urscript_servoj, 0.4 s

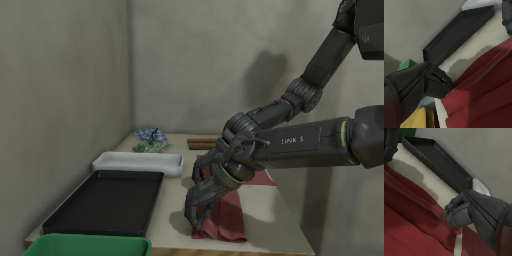R joints 24 7 -51 69 -7 -54 57, 527 -25 21, 1 3 -100, 100 -2 1, 0, tips 13 39 101, 18 47 105, 4 46 104, -10 43 102, -23 45 91. L joints 32 30 -66 77 12 -46 62, 533 152 22, -1 -4 -100, -100 1 1, 0, tips 13 -42 101, 19 -46 105, 3 -44 104, -10 -42 102, -23 -44 92. Torso joints 935. Base. Camera 529 714 373, 5 -97 -24, -100 -6 2
servoj([0.4165, 0.1265, -0.8885, 1.2090, -0.1270, -0.9496, 0.9948]) # right
rq_move(255) # right
set_thumb([0.013, 0.039, 0.101]) # right
set_index([0.018, 0.047, 0.105]) # right
set_middle([0.004, 0.046, 0.104]) # right
set_ring([-0.010, 0.043, 0.102]) # right
set_little([-0.023, 0.045, 0.091]) # right
servoj([0.5592, 0.5304, -1.1470, 1.3459, 0.2039, -0.8003, 1.0768]) # left
rq_move(255) # left
set_thumb([0.013, -0.042, 0.101]) # left
set_index([0.019, -0.046, 0.105]) # left
set_middle([0.003, -0.044, 0.104]) # left
set_ring([-0.010, -0.042, 0.102]) # left
set_little([-0.023, -0.044, 0.092]) # left
set_torso([0.935])
set_base([0.000, 0.000, 0.0000])

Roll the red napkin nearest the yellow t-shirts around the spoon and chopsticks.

servoj([0.4138, 0.1308, -0.8870, 1.2272, -0.1234, -0.9622, 0.9907]) # right
rq_move(254) # right
set_thumb([0.015, 0.050, 0.097]) # right
set_index([0.017, 0.036, 0.101]) # right
set_middle([0.003, 0.042, 0.103]) # right
set_ring([-0.010, 0.042, 0.102]) # right
set_little([-0.023, 0.044, 0.091]) # right
servoj([0.5608, 0.5364, -1.1449, 1.3609, 0.2089, -0.8118, 1.0740]) # left
set_thumb([0.014, -0.048, 0.099]) # left
set_index([0.017, -0.039, 0.102]) # left
set_middle([0.004, -0.042, 0.103]) # left
